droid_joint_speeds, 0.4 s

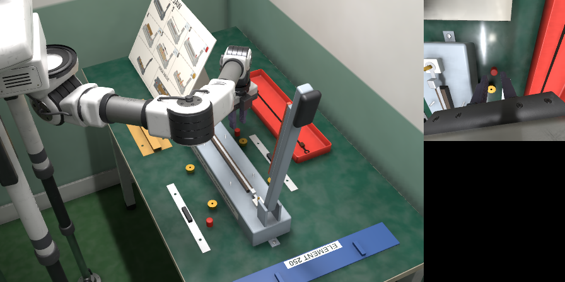R joints 46 99 -101 110 -85 77 129, 707 62 52, 0 0 -100, 92 40 0, 28. Torso joints 574. Base. Camera 359 -1028 1055, 17 71 -69, 96 -27 -3

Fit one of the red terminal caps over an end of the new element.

[-0.01, -0.01, -0.02, -0.01, -0.02, -0.01, -0.01, 0.75, 0.000, 0.000, 0.000, 0.000]
